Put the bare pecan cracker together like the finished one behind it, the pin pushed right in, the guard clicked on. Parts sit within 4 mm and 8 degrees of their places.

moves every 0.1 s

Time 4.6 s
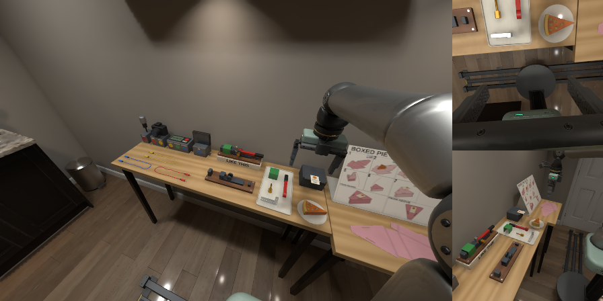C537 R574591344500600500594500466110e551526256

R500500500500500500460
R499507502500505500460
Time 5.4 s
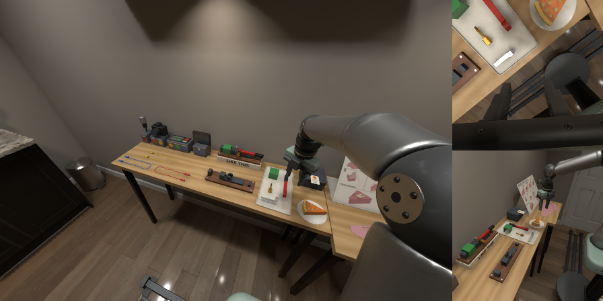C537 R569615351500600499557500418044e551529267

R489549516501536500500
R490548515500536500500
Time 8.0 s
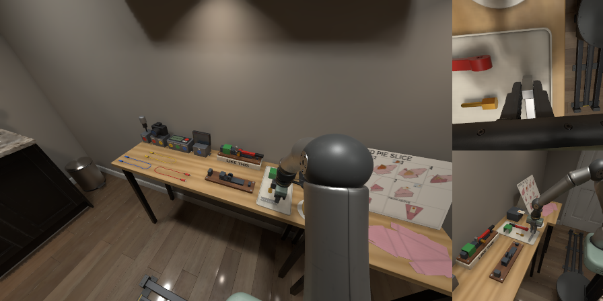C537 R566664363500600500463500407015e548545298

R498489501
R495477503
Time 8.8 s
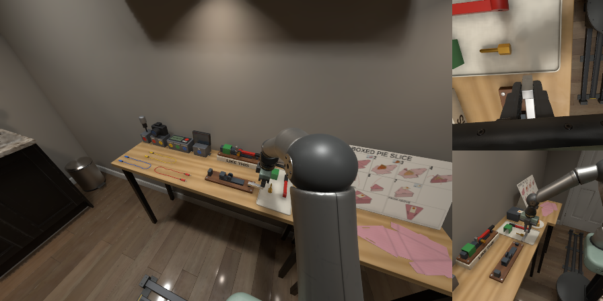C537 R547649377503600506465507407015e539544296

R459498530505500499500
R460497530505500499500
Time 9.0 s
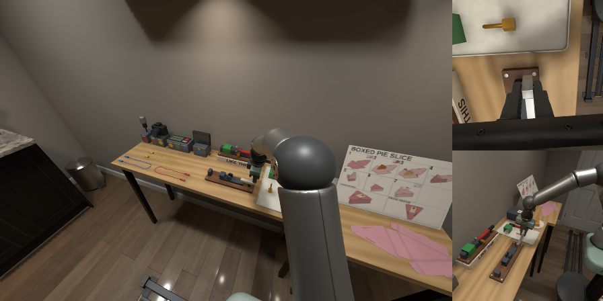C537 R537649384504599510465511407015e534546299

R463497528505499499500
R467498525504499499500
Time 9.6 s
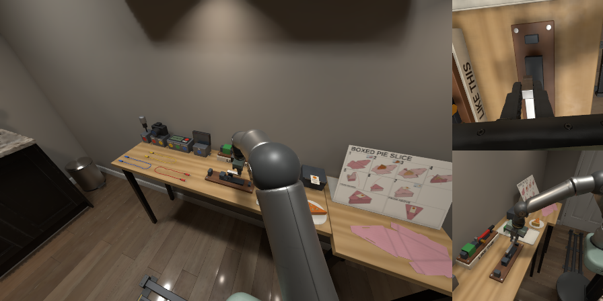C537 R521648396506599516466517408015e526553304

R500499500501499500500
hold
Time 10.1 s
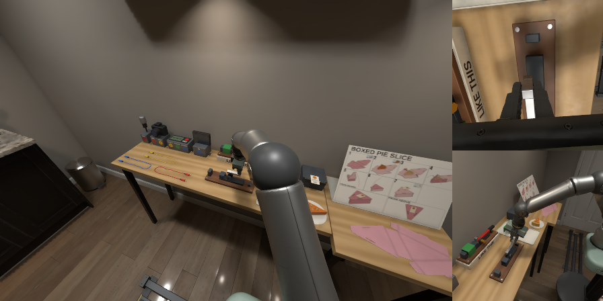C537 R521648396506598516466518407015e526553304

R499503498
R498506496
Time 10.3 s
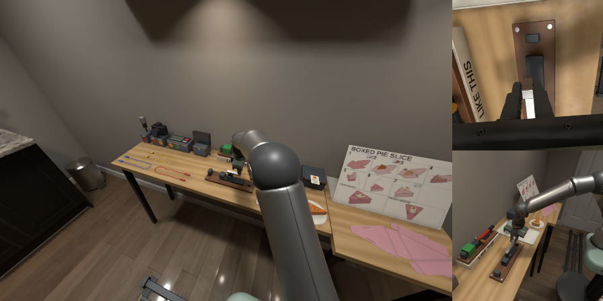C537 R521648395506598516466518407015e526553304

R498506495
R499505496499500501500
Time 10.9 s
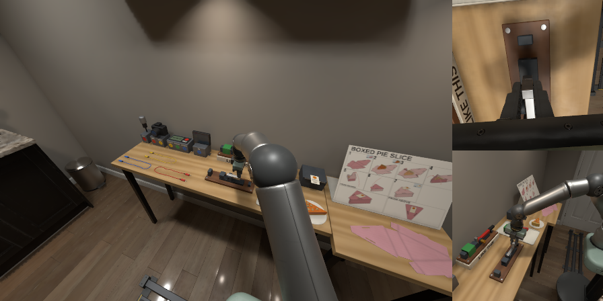C537 R521654395503600506466507406015e527558309

R494511505493500502500
R488505506
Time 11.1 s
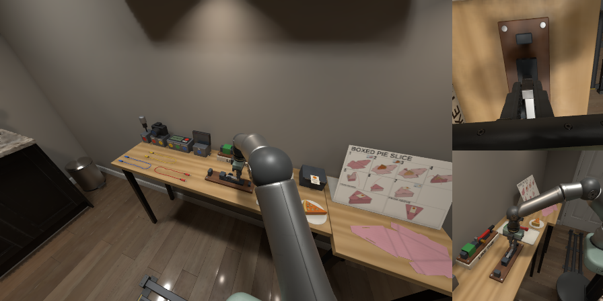C537 R520657396501600500466500406015e527563313

R482501506
R479501508500500501500
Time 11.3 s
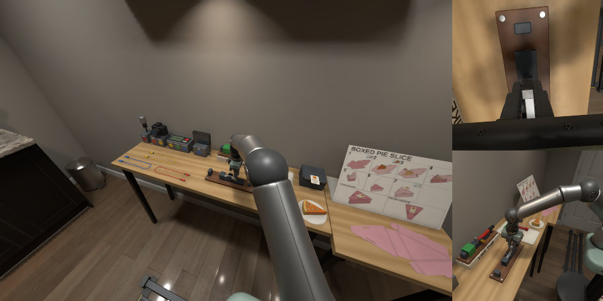C537 R516657397501600500466500406015e526564314

R476500509
R475500509
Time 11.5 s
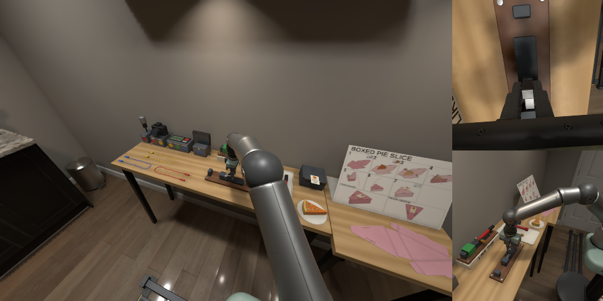C537 R511658399500600500466500406015e524567316

R479500508
R485500506
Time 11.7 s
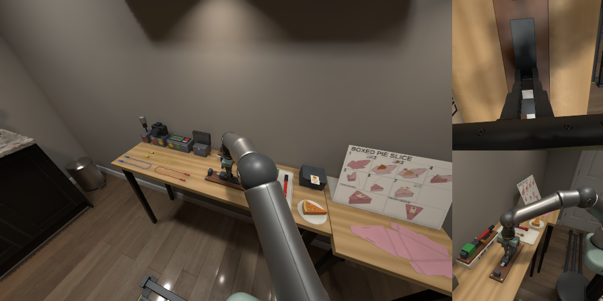C537 R506657401500600500466500406015e521570317

R490500504
R493500502
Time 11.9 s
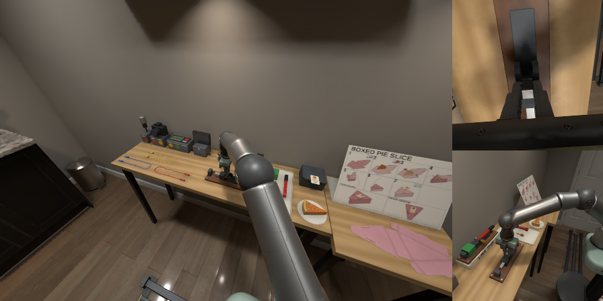C537 R503657402500600500466500406015e520572318

hold
R499500501
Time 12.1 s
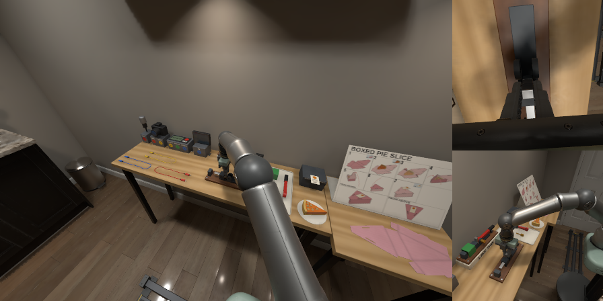C537 R503658402500600500466500406015e520572318

hold
hold
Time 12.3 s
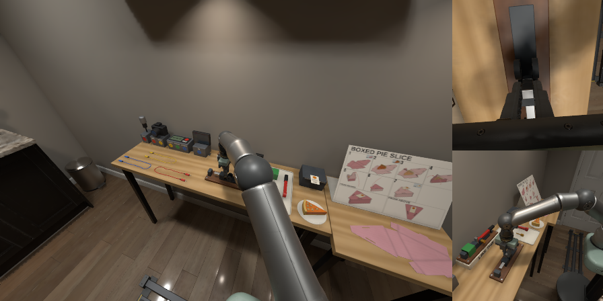C537 R503657402500600499466500406015e520572318

R499500500501500501527
hold
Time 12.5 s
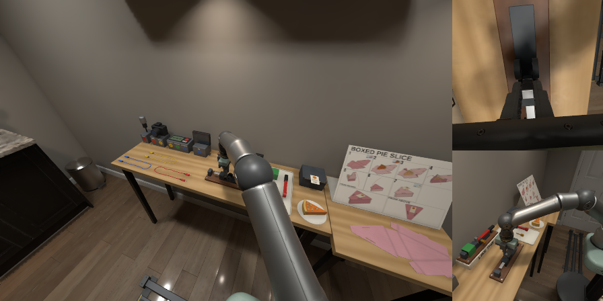C537 R502658402500600500466500406027e520572318

R500500500500500500500
hold
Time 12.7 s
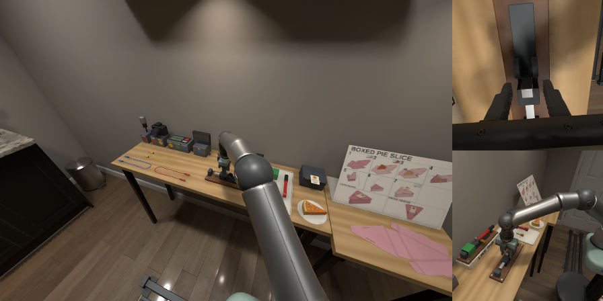C537 R502657402500600500466500406042e520572318

hold
R500500500
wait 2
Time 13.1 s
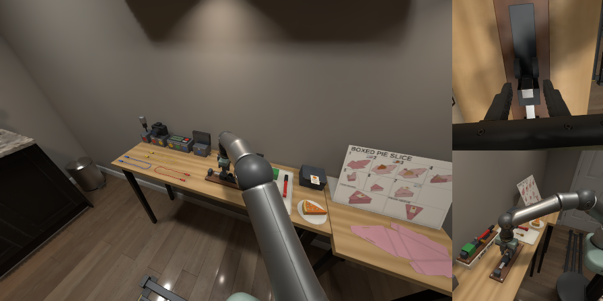C537 R502658402500600500466500406042e520572318

R501488500
R505476499500499500500
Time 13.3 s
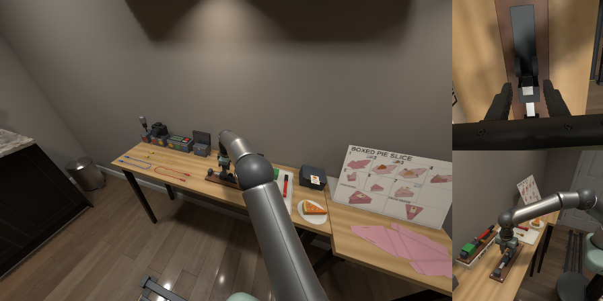C537 R503654402500600500466500406042e520571317

R521477495500489500500
R537486492499479501500
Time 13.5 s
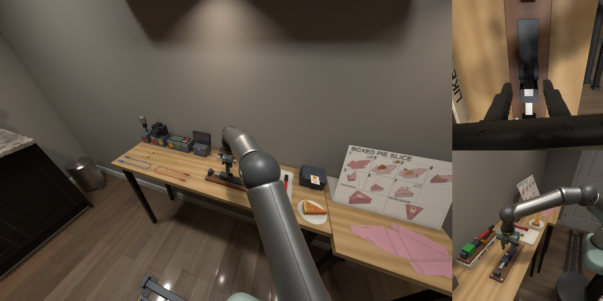C537 R509650401500600500477500403042e523567316

R547496490499474501500
R550504488500473501500
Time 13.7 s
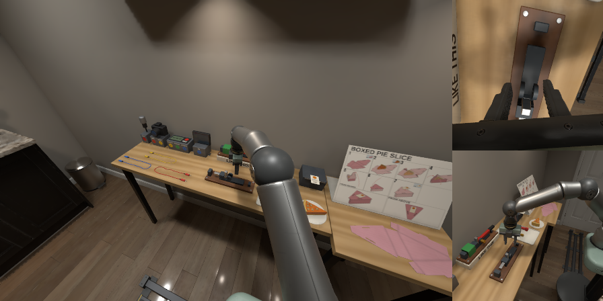C537 R519649399499600499498499400042e529563314

R551508488500472501500
R552509488499472500500
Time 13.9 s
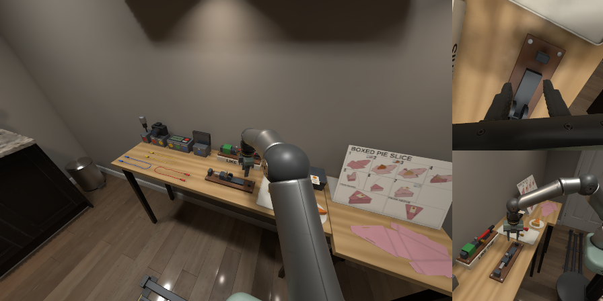C537 R528651397498600499514500401042e536560313

R551509488499472500500
R551509488499471501500
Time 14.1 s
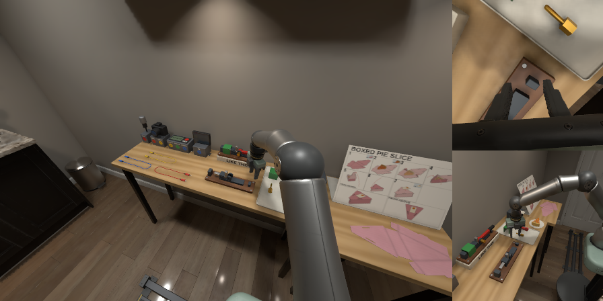C537 R542653393498600498540499408042e543558312

R552509489500472501500
R552509489500472501500
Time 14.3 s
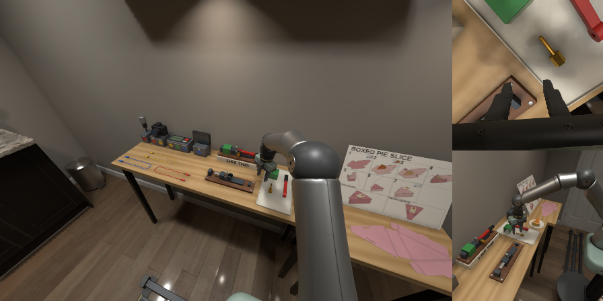C537 R551655391498600498554499416042e550557311

R551509488499472501500
R550509488499472500500
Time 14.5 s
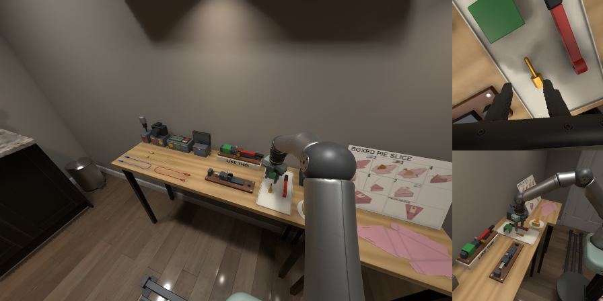C537 R566657388498600497575499433042e557557310

R547508489500473500500
R543507490500476501500
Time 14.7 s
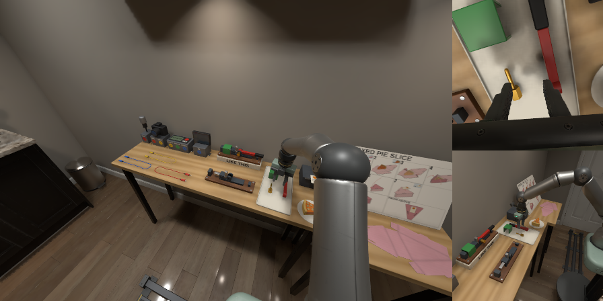C537 R573659386498600497584500446042e563557310

R533506493499482501500
R521504496499489500500
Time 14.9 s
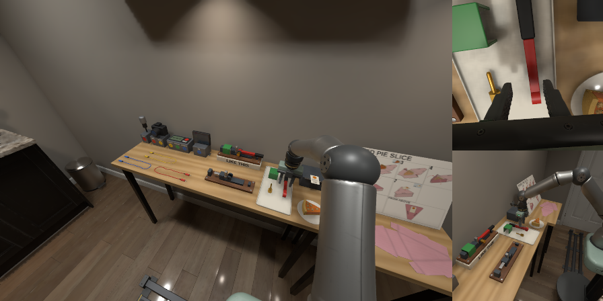C537 R582660384498600495592500461042e568558309

R509501498500495500500
hold
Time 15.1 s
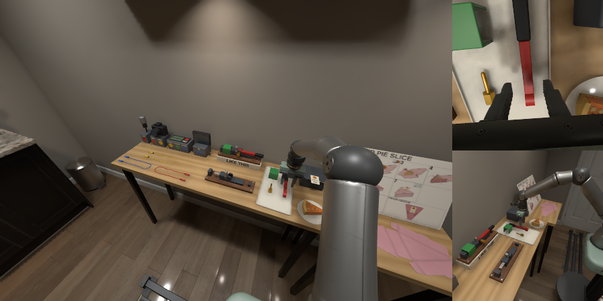C537 R584660384498600496593500463042e570558309

hold
R500500500500500499500
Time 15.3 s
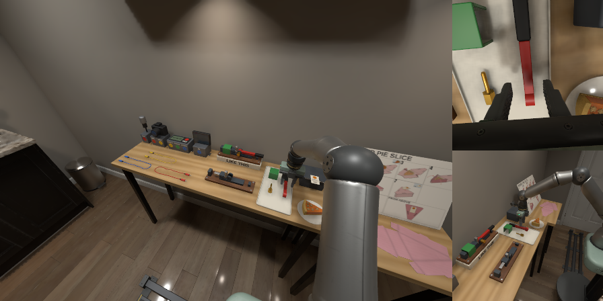C537 R584660384498600496593500463042e570558309

R500500500
R500501500
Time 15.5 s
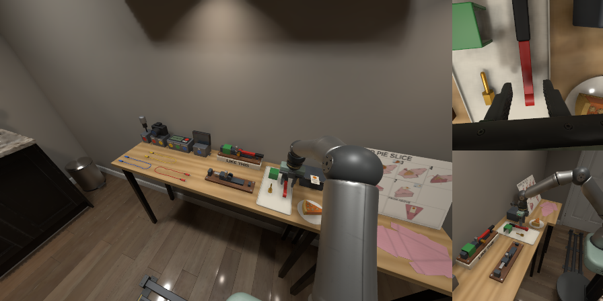C537 R584660384499600496593500463042e569558309

R501507502
R502514504
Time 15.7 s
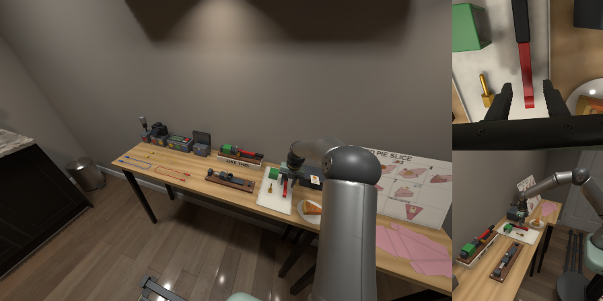C537 R584662385499600496593500463042e570559310

R501519504
R501519502
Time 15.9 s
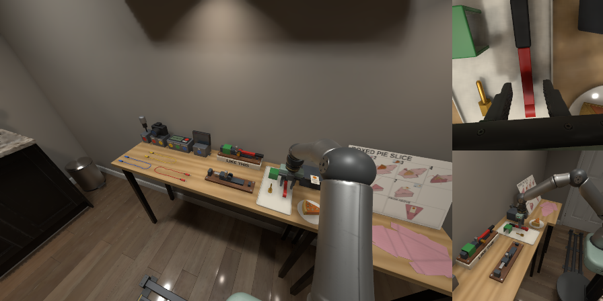C537 R584667385499600495593500463042e570561311

R501516501
R500511500
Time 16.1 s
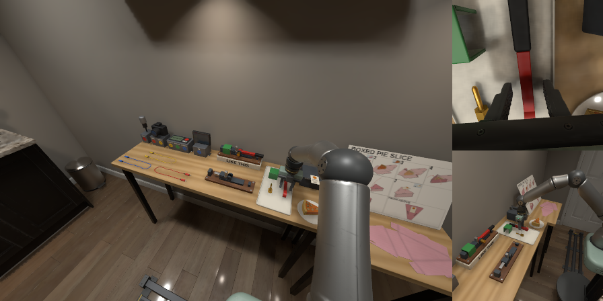C537 R585670386499600495593500463042e570563313

R500506500
hold
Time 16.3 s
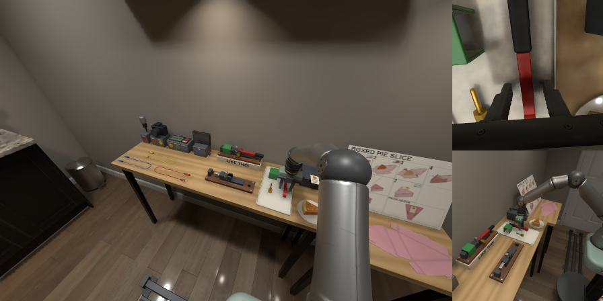C537 R585671386499600496593500463042e571564313

hold
R500499500500500500465
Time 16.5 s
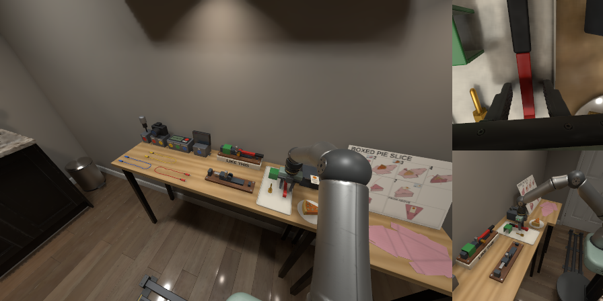C537 R585671386499600496593500463042e571564313

hold
hold
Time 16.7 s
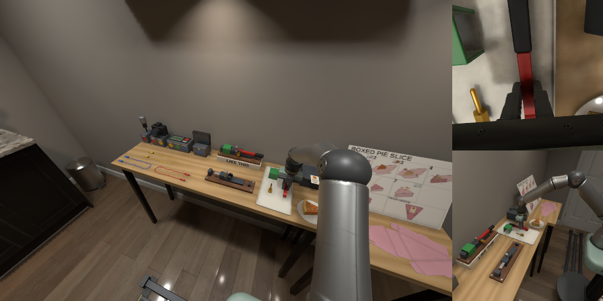C537 R585671386499600496593500463015e571564313

hold
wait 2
R499488500
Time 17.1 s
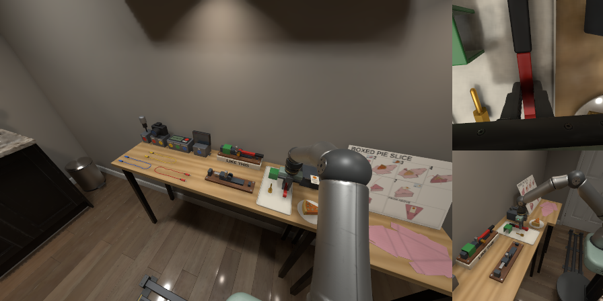C537 R585671386499600496593500463015e571564313

R497475501
R488465502501505500500
